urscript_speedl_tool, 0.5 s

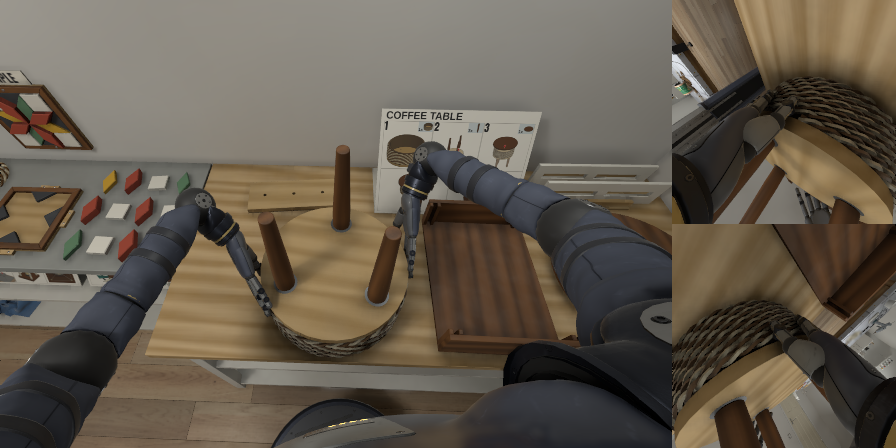R 93 641 401, -85 41 -32, 52 64 -57, 49, tips 69 89 85, 35 147 92, 6 159 95, -23 150 90, -49 124 81. L -118 641 342, 90 41 16, 15 -63 76, 49, tips 69 -89 84, 35 -148 90, 6 -159 95, -23 -151 89, -49 -124 82. Base. Head -17 55. Camera 1583, 0 82 57, 100 0 0

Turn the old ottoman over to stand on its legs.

speedl(in_tool([-0.007, -0.009, 0.028, 0.00, 0.00, 0.00]), a=5) # right
rq_move(126) # right
set_thumb([0.000, -0.002, 0.003]) # right
set_index([0.000, -0.002, 0.003]) # right
set_middle([-0.002, -0.002, 0.002]) # right
set_ring([0.000, -0.002, 0.001]) # right
set_little([0.000, 0.000, 0.000]) # right
speedl(in_tool([-0.006, 0.009, 0.029, 0.00, 0.00, 0.00]), a=5) # left
rq_move(131) # left
set_thumb([0.000, 0.001, 0.003]) # left
set_index([-0.004, 0.005, 0.004]) # left
set_middle([0.001, 0.004, 0.005]) # left
set_ring([0.001, 0.005, 0.007]) # left
set_little([0.000, 0.000, 0.000]) # left
set_base([0.000, 0.000, 0.000])
set_head([0.00, 0.00])
